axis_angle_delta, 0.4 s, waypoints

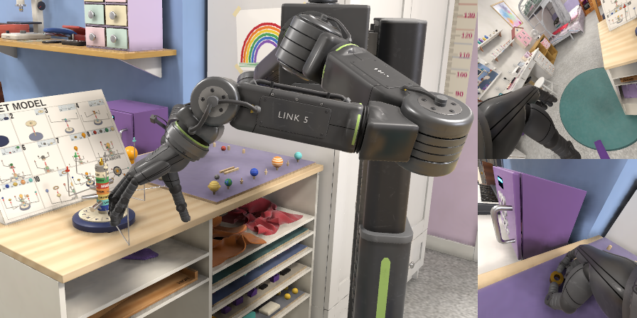R 578 -602 6, 44 3 -90, 6 -100 0, 9, tips 15 23 90, 15 53 92, 5 37 58, -8 34 52, -18 33 47. L 287 471 216, 0 0 -100, -99 -17 0, 81, tips 13 10 103, 18 -89 104, 3 -90 105, -11 -90 102, -24 -88 86. Base. Camera 58 1223 525, 13 -95 -27, -99 -14 2

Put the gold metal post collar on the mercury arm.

right position: 0.2 2.3 4.5; rotation: 0.00 0.01 1.00 8.6; gripper: 0.6; thumb: 0.0 0.1 -0.1; index: 0.1 -0.4 -0.1; middle: 0.0 0.0 -0.2; ring: 0.0 0.1 -0.2; little: 0.0 0.1 -0.2
left position: 0.1 -0.1 0.0
base: 0.0 0.0 0.0
